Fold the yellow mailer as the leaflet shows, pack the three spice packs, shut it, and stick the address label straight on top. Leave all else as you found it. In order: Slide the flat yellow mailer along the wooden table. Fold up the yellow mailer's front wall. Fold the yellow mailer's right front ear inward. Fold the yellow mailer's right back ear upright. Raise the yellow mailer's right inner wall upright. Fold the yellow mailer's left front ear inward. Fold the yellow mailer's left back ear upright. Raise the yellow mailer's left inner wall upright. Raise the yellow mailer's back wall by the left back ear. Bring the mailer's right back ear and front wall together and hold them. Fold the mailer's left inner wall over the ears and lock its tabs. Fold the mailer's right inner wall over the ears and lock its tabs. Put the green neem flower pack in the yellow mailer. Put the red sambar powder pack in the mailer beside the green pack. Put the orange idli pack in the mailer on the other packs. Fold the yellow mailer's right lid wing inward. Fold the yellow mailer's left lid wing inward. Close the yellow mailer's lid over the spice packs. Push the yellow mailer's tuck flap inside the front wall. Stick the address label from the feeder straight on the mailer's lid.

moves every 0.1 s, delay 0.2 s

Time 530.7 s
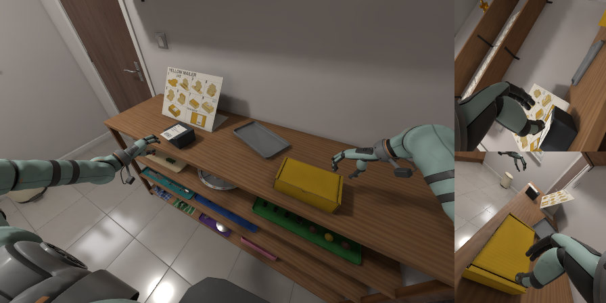C543 R595608336499600497429501571034t512516604i517563605m504563606e611583253 L419610377529559575450576459031t513482604i517439605m504439605e379553284 E523539

R511498502502489499500 L499537530504492497500
L506528517
R503498499500498500500 L505510504500498500500
hold
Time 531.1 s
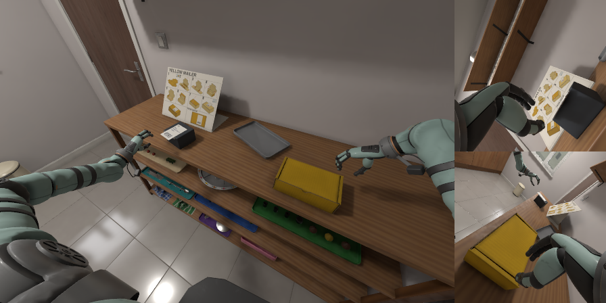C543 R600608338500600500417500556034t512516604i517563605m504563606e609579257 L408617394519548586465585460031t513482604i517439605m504439605e385573289 E523539

hold
R500499498
hold
L501499500
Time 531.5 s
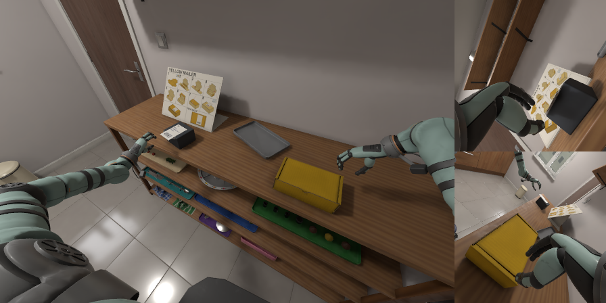C543 R600608338500600500416500555034t512516604i517563605m504563606e609579258 L409620395518548586466585460031t513482604i517439605m504439605e386576290 E523539

R501499499
hold
L501498498
hold
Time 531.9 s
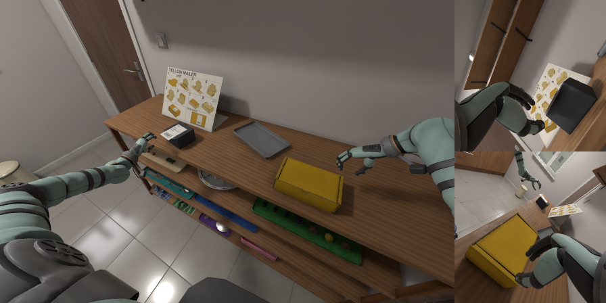C544 R600608338500600500416500555034t512516604i517563605m504563606e609579258 L409621395518548586466585460031t513482604i517439605m504439605e386577290 E523539

hold
L507500506
L514502514
L516501517500501500500
L516500516
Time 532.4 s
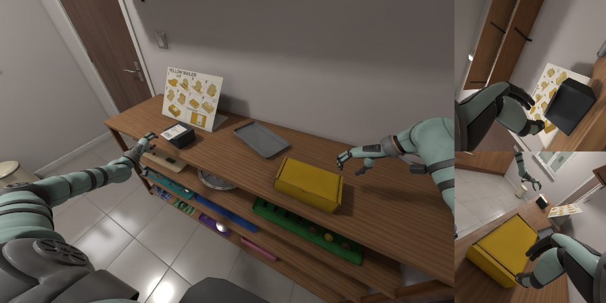C543 R600608338500600500417500555034t512516604i517563605m504563606e609579258 L411621398518548586466585460031t513482604i517439605m504439605e388578291 E523539

L514500513
L511498510
L508497507
L507497504
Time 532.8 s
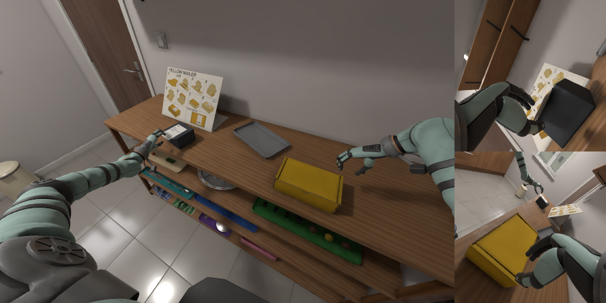C544 R600608338500600500416500555034t512516604i517563605m504563606e609579257 L418622405519548586465585460031t513482604i517439605m504439605e394582296 E523539

R501499498 L503497502
L501498500
hold
hold
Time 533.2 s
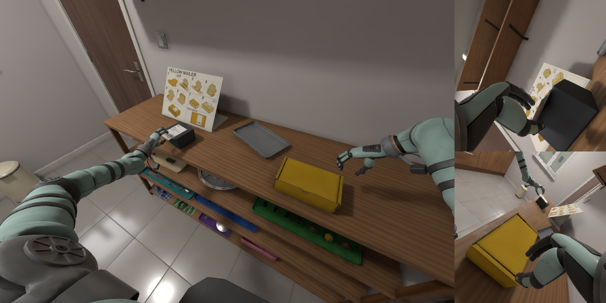C544 R600608338500600500416500555034t512516604i517563605m504563606e609579258 L419622407519548586465585460031t513482604i517439605m504439605e396583299 E523539

hold
hold
L500497498
L500496497
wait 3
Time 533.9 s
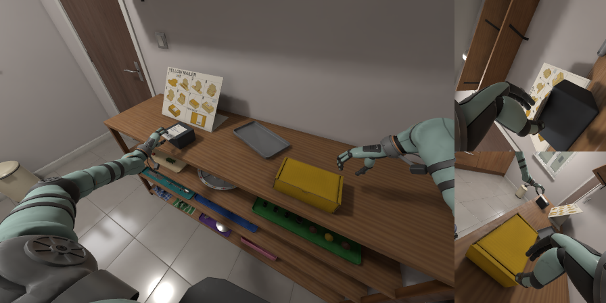C544 R600608338500600500417500555034t512516604i517563605m504563606e609579257 L419622407519548586465585460031t513482604i517439605m504439605e396583298 E523539

L501498499t500495500i500504500m500505500
hold
Li500504500m500505500
Lt500496500i500504500m500505500
Lt500497500i500504500m500505500
Lt500497500i500504500m500505500
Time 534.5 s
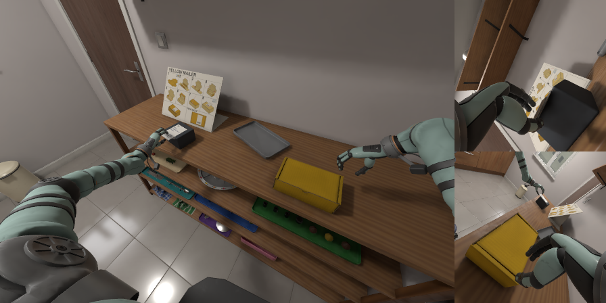C544 R600608338500600500417500555034t512516604i517563605m504563606e609579257 L420622407519548586465585460023t513478604i517442605m504443605e396583298 E523539

Lt500497500i500504500m500505500
Lt500496500i500504500m500505500
Lt500496500i500504500m500505500
Lt500496500i500504500m500505500
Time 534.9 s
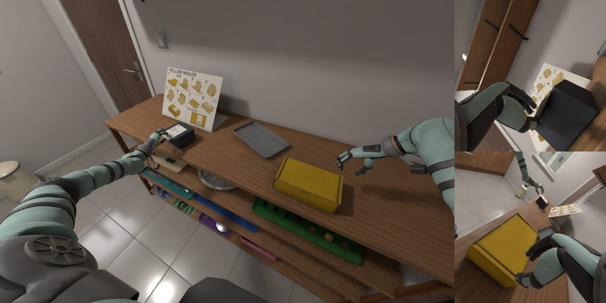C544 R600608338500600500416500555034t512516604i517563605m504563606e609579258 L420622407519548586465585460014t513475604i517447605m504449605e396583298 E523539

Lt500496500i500504500m500505500
Lt500496500i500504500m500505500
Lt500496500i500505500
Lt500496500i500505500m500501500
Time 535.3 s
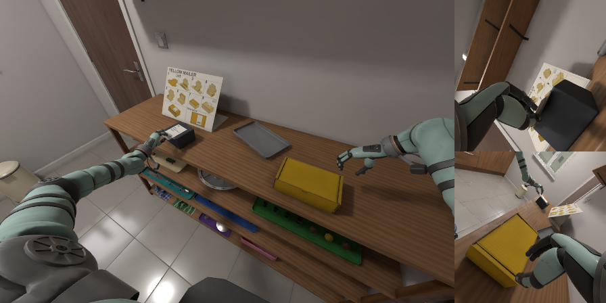C544 R600608338500600500417500555034t512516604i517563605m504563606e609579258 L420622407519548586465585460004t513470604i517452605m504455605e396583298 E523539

Lt500498499i500502500m500502499
Lt500492497i500503498m500503498
Lt501488495i500507496m500505497
Lt501486495i500508496m500505497
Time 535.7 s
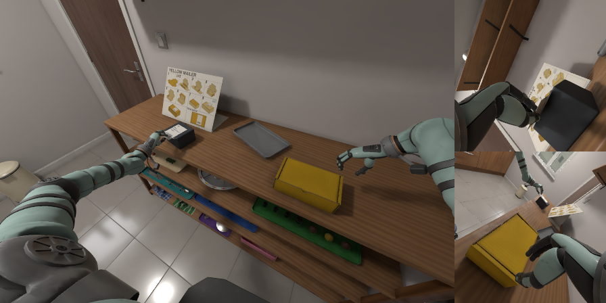C543 R600608338500600500417500555034t512516604i517563605m504563606e609579258 L420622407519548586465585460000t513469605i517455606m504457606e396583298 E523539

Lm500506497
Li499507497
hold
Lt501489496
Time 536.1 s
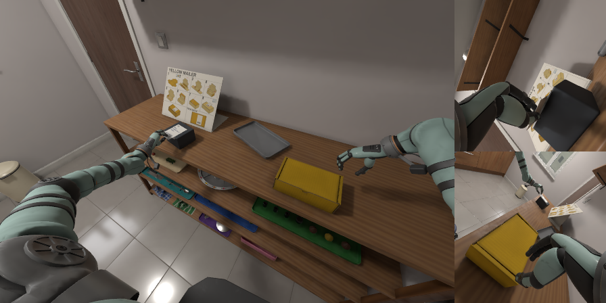C543 R600608338500600500416500555034t512516604i517563605m504563606e609579258 L420622407519548586465585460000t513467604i518455605m503458605e396583298 E523539

hold
L499491497
L498479495
R500498498 L495470492e484479493
L494467490t500491497i500506498e484476493
L493468490t500490496
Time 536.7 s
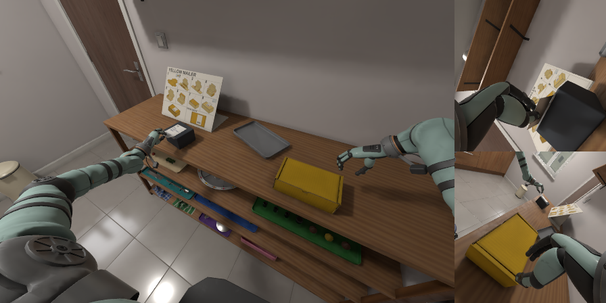C544 R600608338500600500416500555034t512516604i517563605m504563606e609579257 L419618406518548586465585460000t513466604i517456604m503459605e393580297 E523539

L492470489t500492497
L491472487t500493497i499505498m501504498
L489474485
L486476483t500491497i499506498
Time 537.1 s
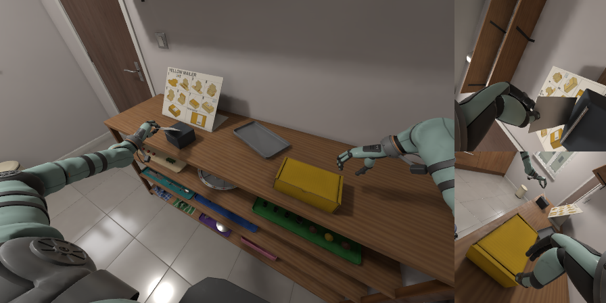C543 R600608338500600500417500555034t512516604i517563605m504563606e609579258 L416605402518548586465585459000t513466604i518456605m503459605e386569293 E523539

L485478481t500490496i500507497
L489483484t500489496m500505498
L496491492
Lt500491497i499505498m500505498
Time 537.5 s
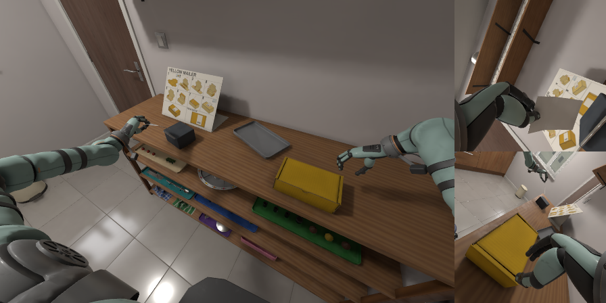C544 R600608338500600500416500555034t512516604i517563605m504563606e609579258 L410595395518548586465585459000t513466604i518456605m504459605e381557287 E523539

Lt500493498i499504499m501504498
hold
Li499505498
L503498497
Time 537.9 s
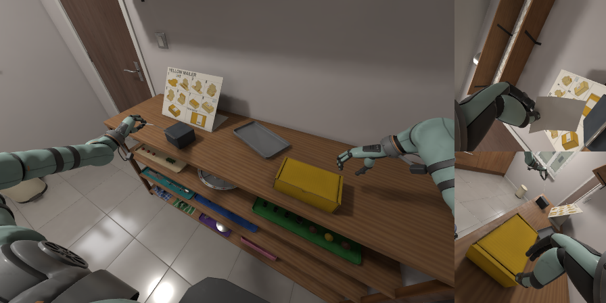C544 R600608338500600500417500555034t512516604i517563605m504563606e609579258 L408594394518548586465585460000t513466604i518456605m503459605e380554286 E523539

L521499491501499501500
L542500484
L551500481501499501500e501504502
L551500481501499502500t500491496i500506497e503508505
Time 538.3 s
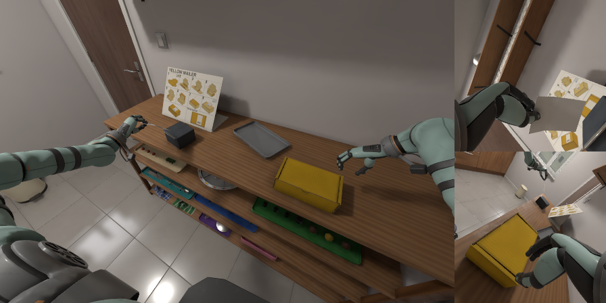C544 R600608338500600500417500555034t512516604i517563605m504563606e609579258 L412594392518548586465585460000t513466604i517456605m504459605e380554285 E523539

L551500482501499502500t500489496m500505497
L550501481501499501500i500507497
L550501481501500501500t500489496
L551500482501500502500
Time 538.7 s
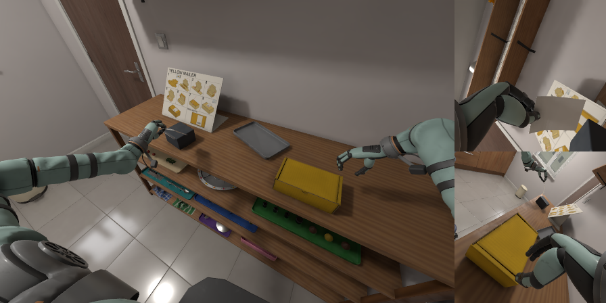C543 R600609338500600500417500555034t512516604i517563605m504563606e609579258 L434595385515547587464585460000t513466604i517456605m504459605e380558286 E523539

L551500482502499502500
L551501481502499502500
L551501481
R500498498500501500500 L550500482501499502500
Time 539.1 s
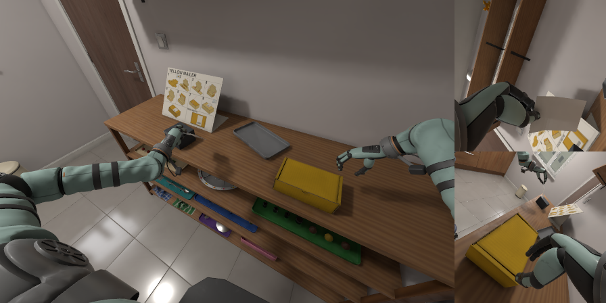C543 R600609338500600500417500555034t512516604i517563605m504563606e609579258 L457596378512546588464585461000t514466604i518456605m504459605e385570291 E523539

L550500481
R501499498 L550501481501499501500
L550501482501499501500
L550501482501500502500t500491497i499506498
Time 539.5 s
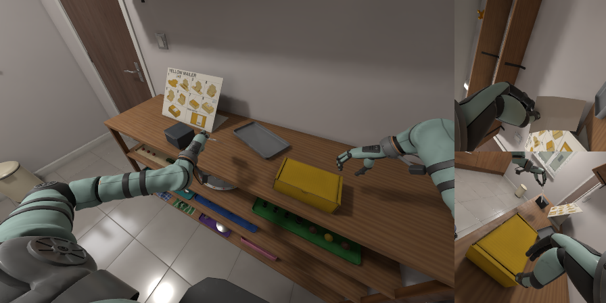C543 R600609338500600500417500556034t512516604i517563605m504563606e609579258 L479598370509545589462584461000t514466604i518456605m504459605e396586297 E523539

L550500482502500502500t500490496i499507497
R499498498 L550500482502499501500t500489496
L550501481501499501500
L549501481501499501500
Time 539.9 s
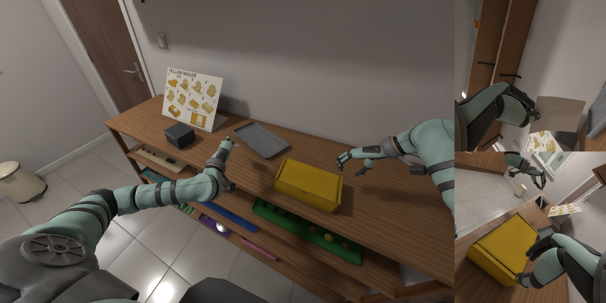C543 R600609338500600500417500556034t512516604i517563605m504563606e609579257 L502599363507543590461584462000t513466604i518456605m504459605e415601302 E523539

L549501482501499501500
L549501482501499501500
L549501481501499502500
L549501481
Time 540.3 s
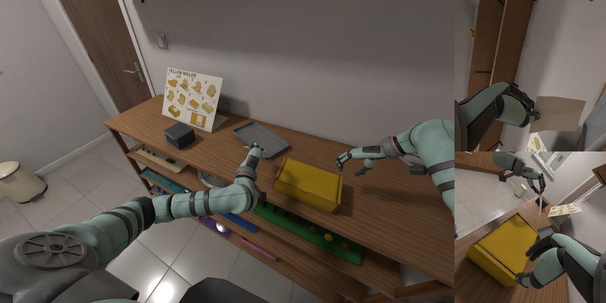C543 R600609338500600500417500556034t512516604i517563605m504563606e609579257 L524600355504542591460584463000t513466604i518457605m504459605e439610301 E523539

L549501482501500501500e550498494
L549501482501499501500e550494493
L549501483500499501500
R499498498 L549501482500500501500
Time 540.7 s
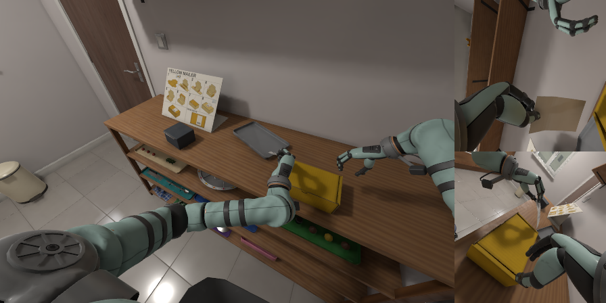C543 R600608338500600500417500556034t512516604i517563605m504563606e609579257 L546601348501540592459584464000t513466604i518457605m504459605e462612298 E523539

L548501481501500501500e549474494
L544501483501500501500e547465500
L526500491500500501500e529476500
hold
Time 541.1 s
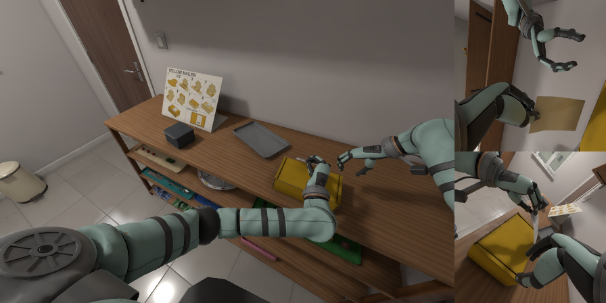C543 R600608337500600500417500556034t512516604i517563605m504563606e609579257 L569602340498539592458583464000t513466604i518457605m504459605e484605293 E523539

hold
Lt499493498i499504498m500504498
L498498500
hold
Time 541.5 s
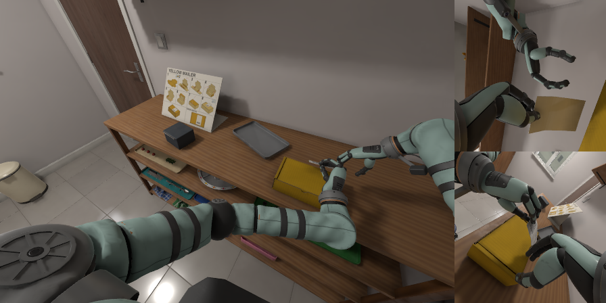C543 R600608338500600500417500556034t512516604i517563605m504563606e608579257 L576602338498538592457583464000t513466604i518457605m504459605e491599293 E523539

R499498499 L499499500
R498497499 L498499501
hold
hold
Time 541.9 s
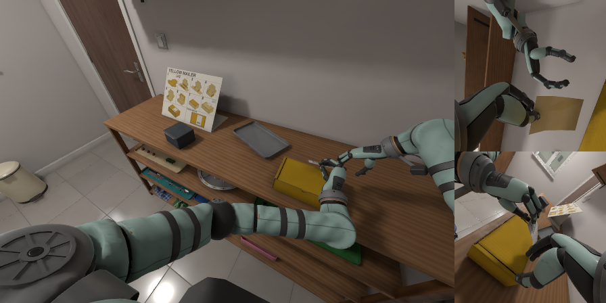C543 R600608338500600500417500556034t512516604i517563605m504563606e608579257 L576602338498539592457583464000t513466604i517456605m503459605e491599293 E523539

hold
hold
L497502497501501501500
L496506494502502502500e495500505
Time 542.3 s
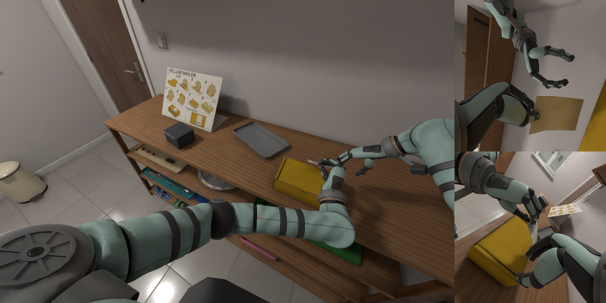C543 R600608338500600500417500556034t512516604i517563605m504563606e609579257 L576602338498539592457583464000t513466604i517456605m503459605e491599293 E523539

L495507494502503502500e495498508
L495506495501503502500e495499506
L497503496501502501500e497499503
hold
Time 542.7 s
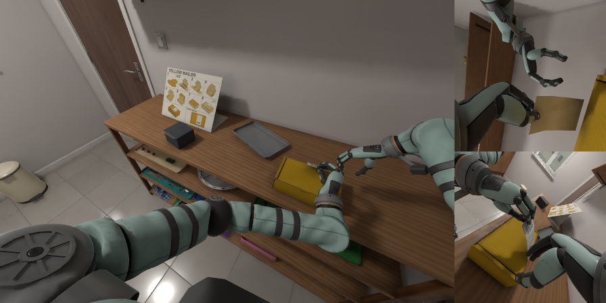C543 R600608337500600500417500556034t512516604i517563605m504563606e609579257 L575605336500536593454583468000t513466604i517456605m503459605e489599295 E523539

hold
L498501500
R497498500 L498504500e501496503
R489499506 L497508497e502494505
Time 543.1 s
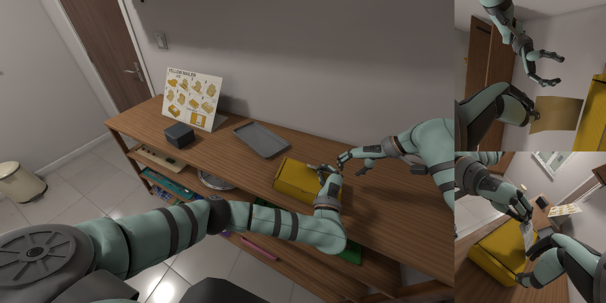C543 R600608337500600500417500556034t512516604i517563605m504563606e609579257 L574606336501536593453583469000t513466604i517456605m503459605e488599296 E523539

R480500512 L495511495e502495503
R477501514 L494511493e502495502
R477501515 L494511492e502495502
R477503514 L495512493e504495502
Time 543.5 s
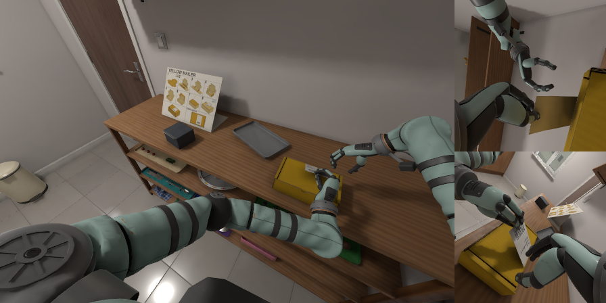C543 R594609341500600499417500556034t512516604i517563605m504563606e606579260 L573611334501536593453583469000t513466604i517456605m503459605e489598297 E523539

R477505513 L496513494e505495501
R479509512 L496514495e505496499
R481513510 L497512495e503499497
R487516505 L497506497e501501497
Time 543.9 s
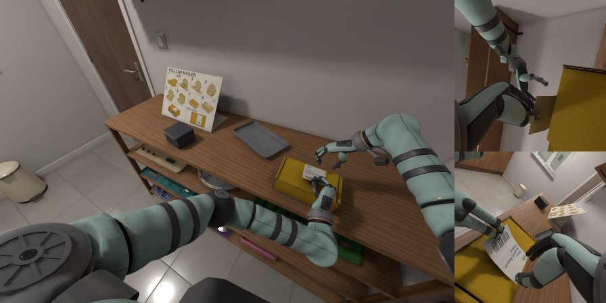C543 R585611348500600499417500556034t512516604i517563605m504563606e600578265 L572617332501535594453583469000t513466604i517456605m503459605e490596298 E523539

R495519501501500499500 L498501498
R499515499
R498509498
R498506498
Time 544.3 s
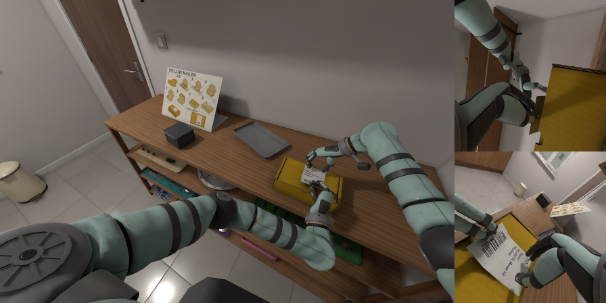C543 R581620350500600500417500556034t512516604i517563605m504563606e595580267 L572620331501536593453583469000t513466604i517456605m503459605e491596297 E523539

R499505499 Lt498493497
R499503499
hold
Ri501501500m500501500
